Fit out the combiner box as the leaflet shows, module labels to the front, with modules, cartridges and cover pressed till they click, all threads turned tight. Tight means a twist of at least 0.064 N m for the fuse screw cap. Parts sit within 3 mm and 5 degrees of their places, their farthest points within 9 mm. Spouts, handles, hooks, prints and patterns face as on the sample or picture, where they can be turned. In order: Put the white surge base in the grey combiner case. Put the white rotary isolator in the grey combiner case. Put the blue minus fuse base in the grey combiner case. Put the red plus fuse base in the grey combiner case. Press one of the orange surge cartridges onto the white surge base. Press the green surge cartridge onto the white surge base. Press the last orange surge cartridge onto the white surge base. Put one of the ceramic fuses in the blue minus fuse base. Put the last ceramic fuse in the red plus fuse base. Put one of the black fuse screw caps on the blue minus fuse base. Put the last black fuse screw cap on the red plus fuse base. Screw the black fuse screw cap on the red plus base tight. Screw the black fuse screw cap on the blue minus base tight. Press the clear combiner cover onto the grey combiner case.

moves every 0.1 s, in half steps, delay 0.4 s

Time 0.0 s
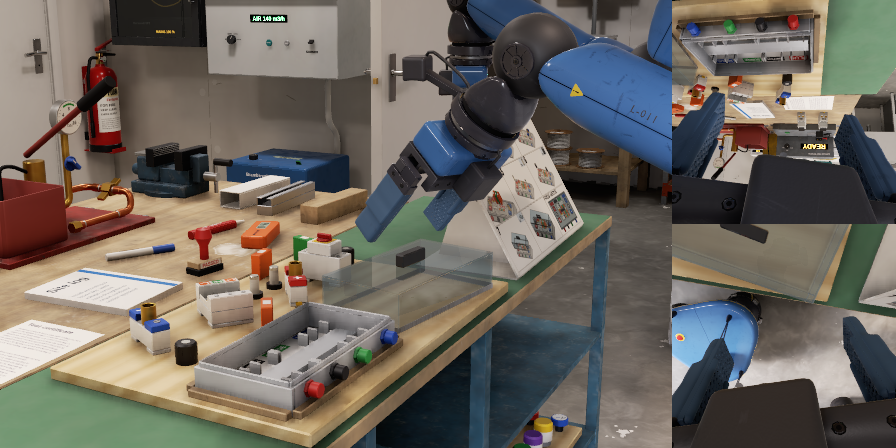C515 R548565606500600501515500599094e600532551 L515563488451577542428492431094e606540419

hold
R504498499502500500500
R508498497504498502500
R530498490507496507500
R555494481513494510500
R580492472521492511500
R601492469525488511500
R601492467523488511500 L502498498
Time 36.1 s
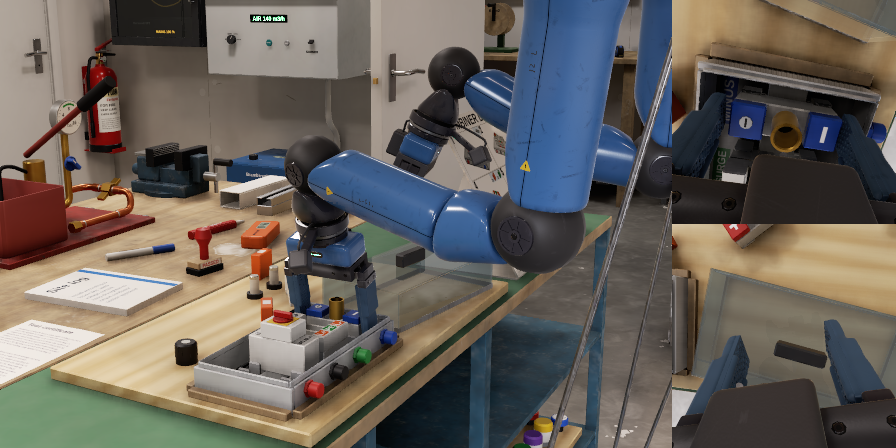C515 R519588600462592507524502597065e613565580 L498614556511597520587501451092e552565492

L494428515501494506500
L485430538501484506500
L475446565501472506460
L468470593501462504460
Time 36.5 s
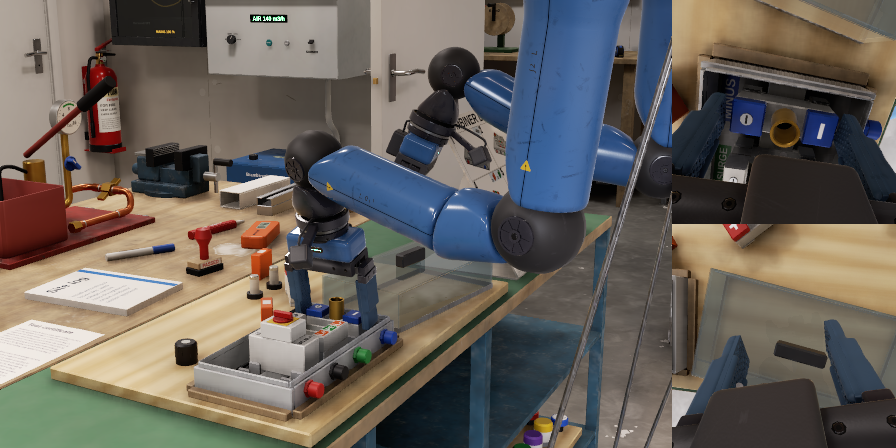C515 R519588600462592507524502597065e613565580 L498612556510597520587501451092e552565492

L461490612504454501460
L458498620504450497500
L459500618504452497460
L467512603503458494472
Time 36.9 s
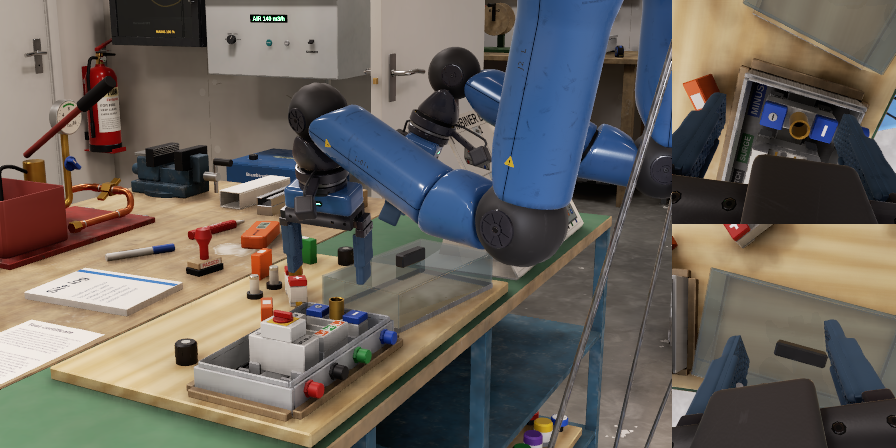C515 R519588600462592507524502597065e613565580 L494597564503598522593506462092e547564498

L473522581503466494500
L483522550501480496500
L493516523499490496500
hold
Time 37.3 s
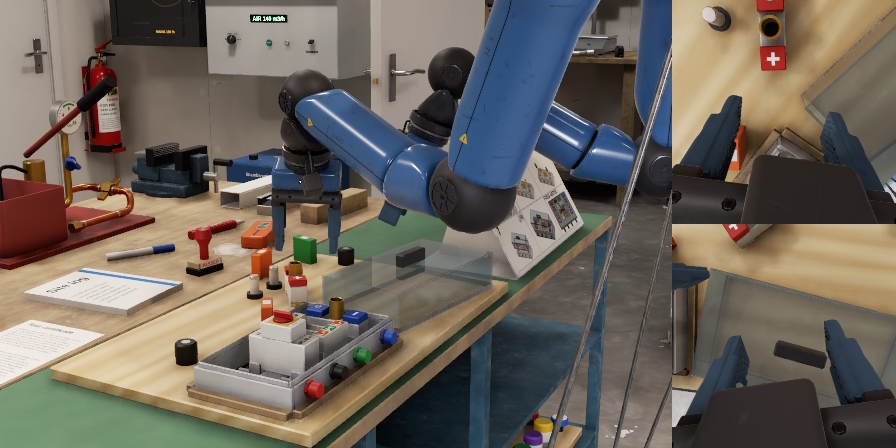C515 R519588600462592507524502597065e613565580 L486596590496597523600505498061e536558515

L500502500
hold
hold
hold
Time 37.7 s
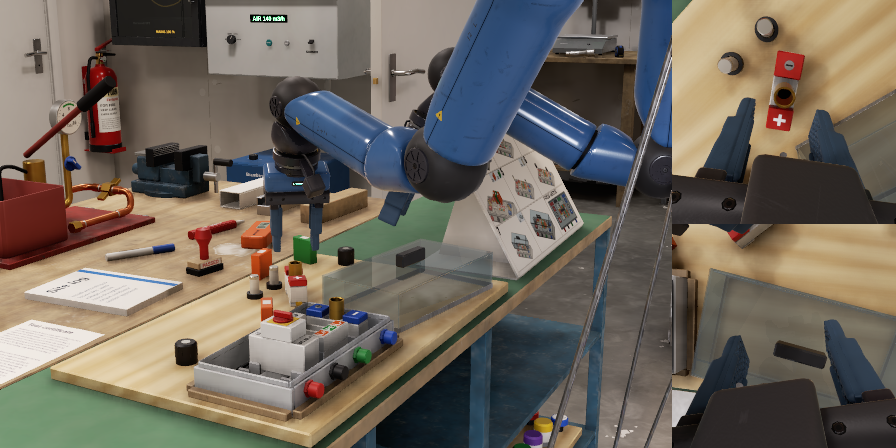C515 R519588600462592507524502597065e613565580 L482600602496597522599501515047e531552525

hold
hold
L500504500
L500512502
L499528506
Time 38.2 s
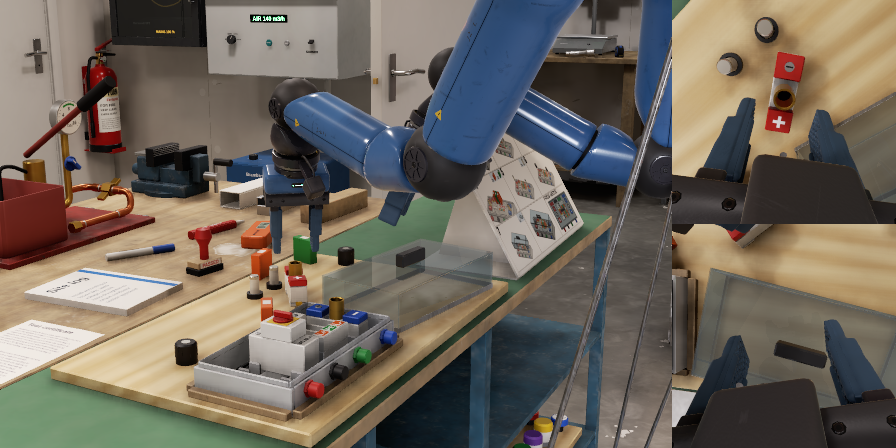C515 R519588600462592507524502597065e613565580 L482601602496597522599500516047e531552525

L499542510
L498548512
L498550512
L499542510
L499528508
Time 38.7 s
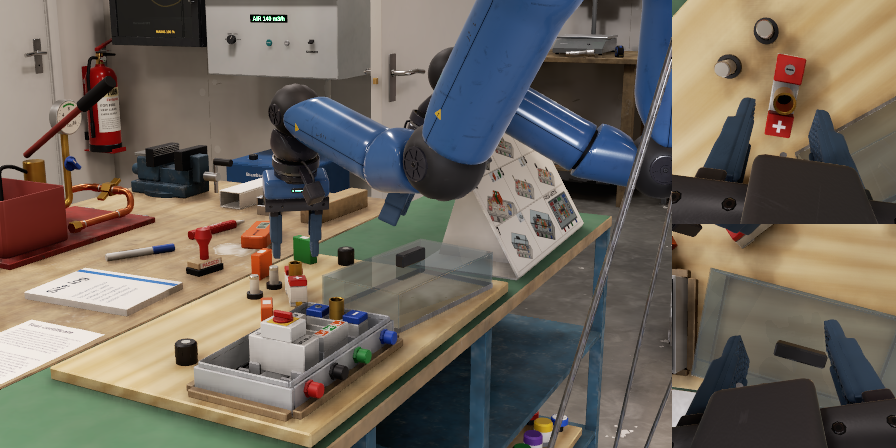C515 R519588600462592507524502597065e613565580 L482604603496597522599500516047e530552525

L499516504
L500508500
hold
hold
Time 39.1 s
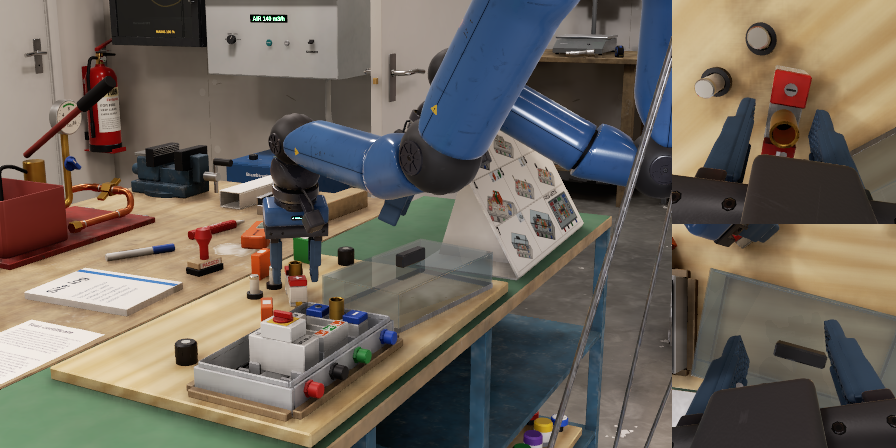C515 R519588600462592507524502597065e613565580 L481615605496597522599500516047e529551527

L500500500500500498460
L500500500500500498460
L500498500500500500460
hold
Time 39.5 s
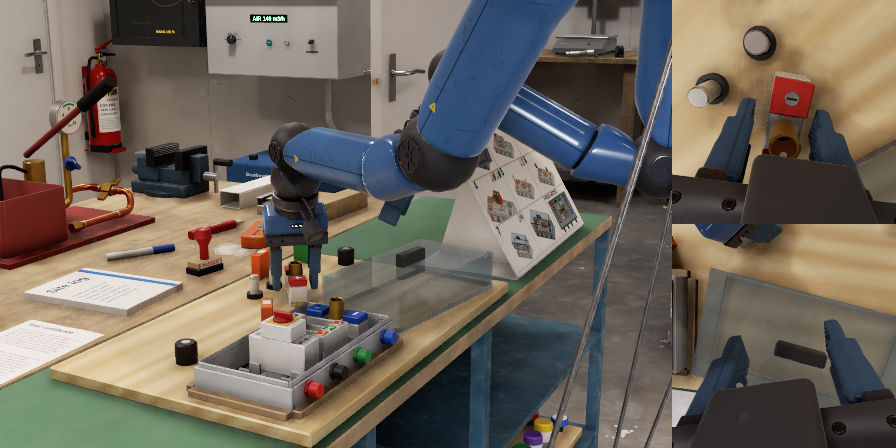C515 R519588600462592507524502597065e613565580 L481617606496597522599500515047e529550528

L502500500500500500464
hold
hold
L500500500
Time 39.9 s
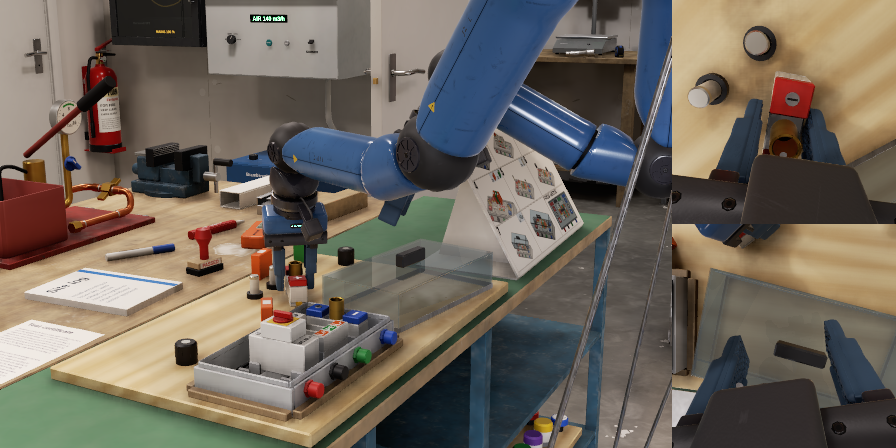C515 R519588600462592507524502597065e613565580 L481617606497597522599500515036e529550528

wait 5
R498500502 L500492498500498500500
R494500503 L499480494
R483498510500502500500 L497454477500494500500
R471498518 L495430457500488500500
R456500529502504498500 L493414429498480500500
R441500539502506498500 L490406404498472500500
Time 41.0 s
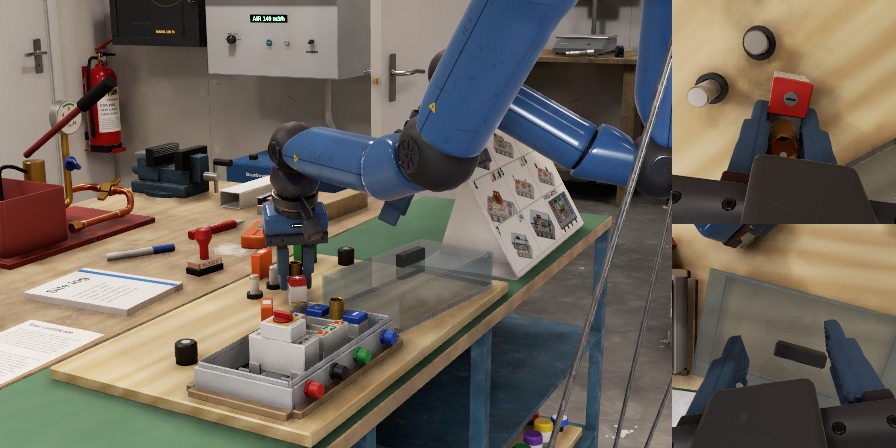C515 R519588600462592507524502597065e613565580 L481617606497597523599500516026e529550528

R430500545502506500500 L490406390498468500500
R423500549502506500500 L489414384498466500500
R421502550500506500500 L487432379498466500500
R421506550500506502500 L487454379500466500500
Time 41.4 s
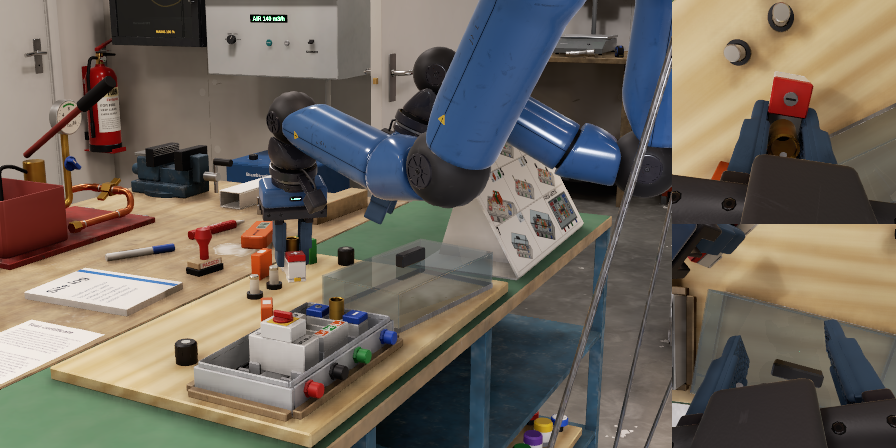C515 R512588604462592508526502596065e606565582 L480602597494597522597500525026e532555521

R423520551502506500500 L489478380500464500500
R425534551502506500500 L489496380498464500500
R430540545502506500500 L490512378500466500500
R436542540502506500500 L490526378500466500500
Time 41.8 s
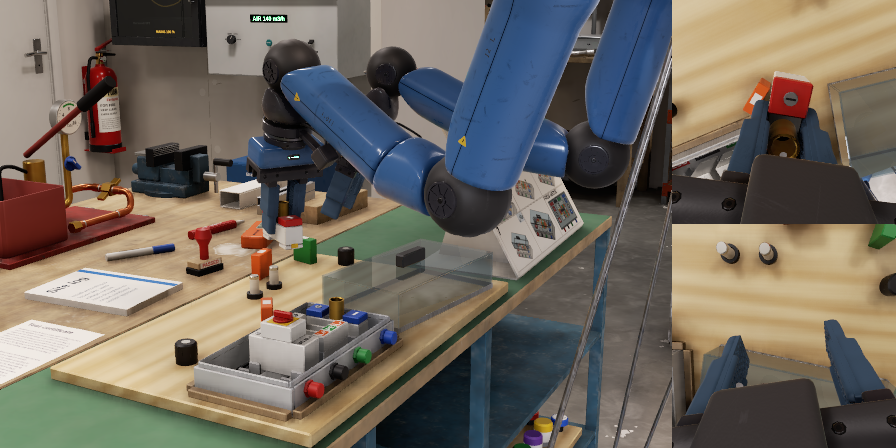C515 R497588614463592511530501595065e589562587 L478585575490597520589500545026e536560509

R452534532500504500500 L491542380500466500500
R467526524500502500500 L491556386500468502500
R482516514500502498500 L494564404498472502500
R493508505 L497566427498478500500
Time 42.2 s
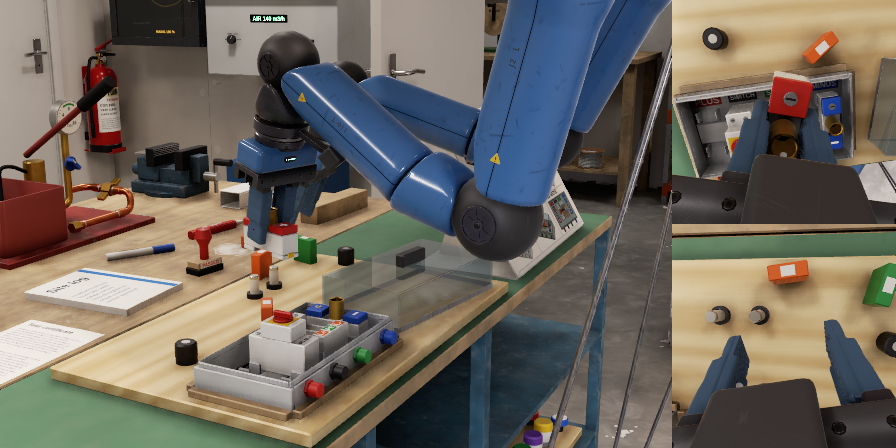C515 R480594625464592513534500594065e574556593 L476582548485597517574500567026e543563497

L498564455498488500500
R500500500 L499560480498494500500
L499548494
L500534498
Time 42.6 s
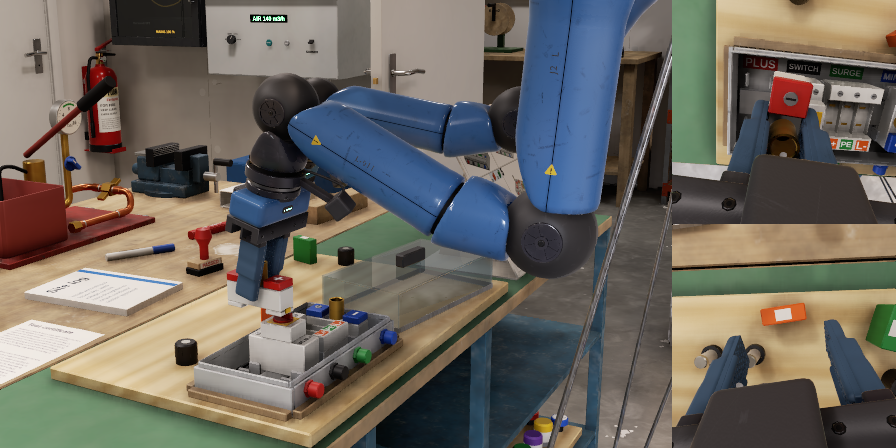C515 R470601631465593514537500593065e566551597 L474592523481597514556499583026e555565488

L500518500
L500508500
hold
hold
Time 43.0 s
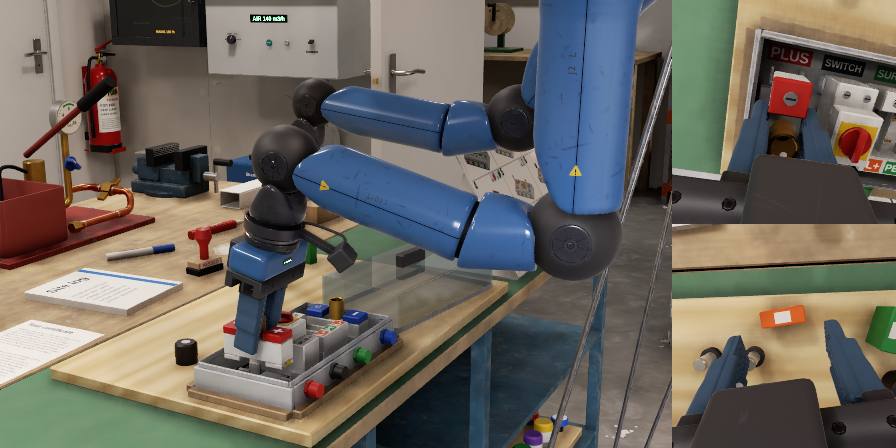C515 R470601632466593514537500593065e565550597 L473607515481598511549500587026e560565487

hold
L500500500
L498502500502502500500
L498506500
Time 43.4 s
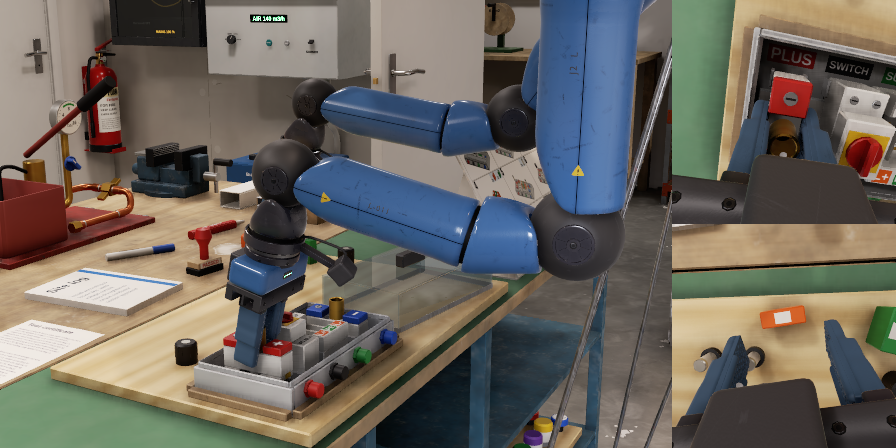C515 R470601632466593514537500593065e565550597 L473610515480597511549500587026e560565487

L500508500
L502516500
L502522500
L500518500
L500510500
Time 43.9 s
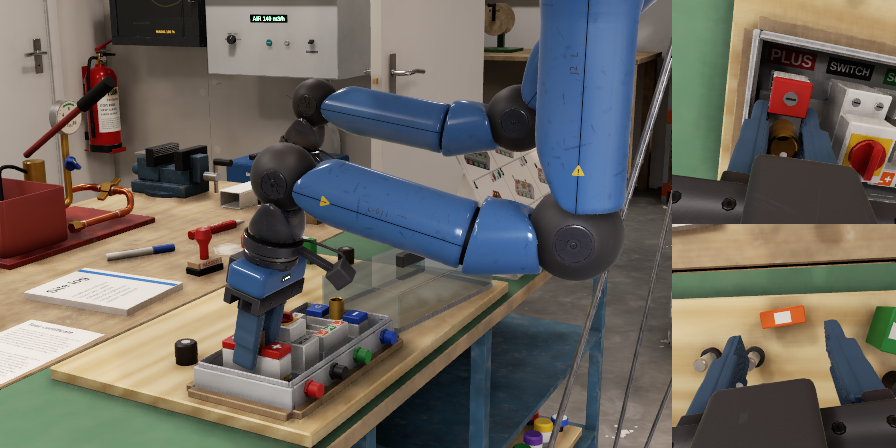C515 R470601632466593514537500593065e565550597 L473611515480597512549500587026e560565487

L500504500
hold
hold
L500510500
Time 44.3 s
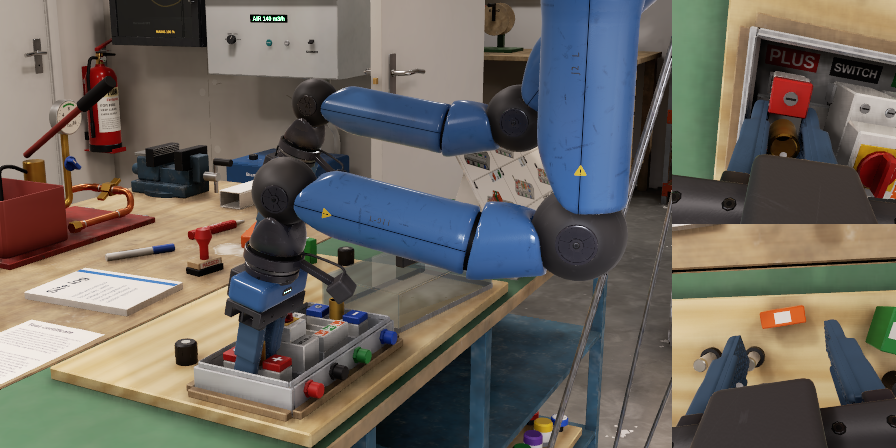C515 R470601632466593514537500593065e565550597 L473615515480597512549500587026e561565486

L502520500
L502532498
L502540498
L500540498499500496500
hold
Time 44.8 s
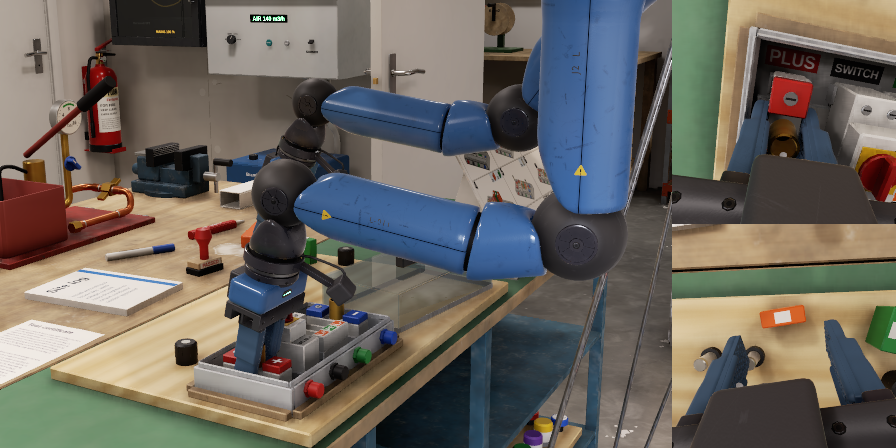C515 R470601632466593514537500593065e565550597 L473615515480597512549500587026e561565486

L502540498
hold
R492504499 L502538498
R490510501 L502526498499500496500
R488518502 L502514498500500498500
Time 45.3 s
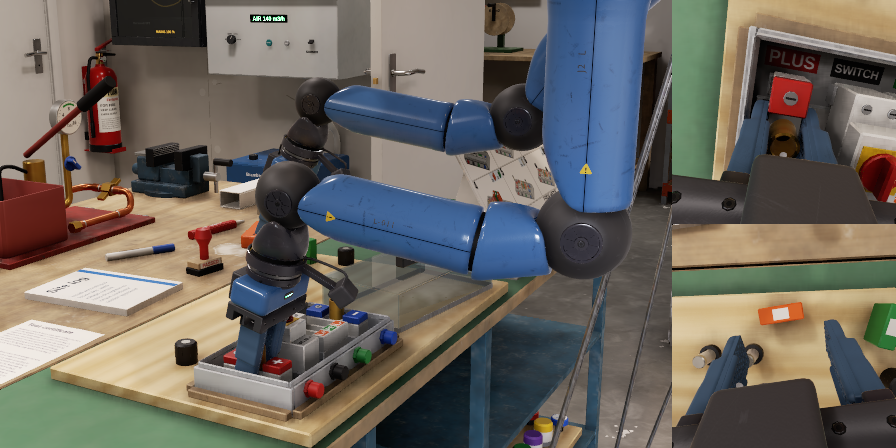C515 R471601632465593514537500593065e565550597 L473615515479597512549500587026e561565486

R483534504500502500500 L502506498
R479544507 L502502500500500500500
R481542506 L500500500
R487536504
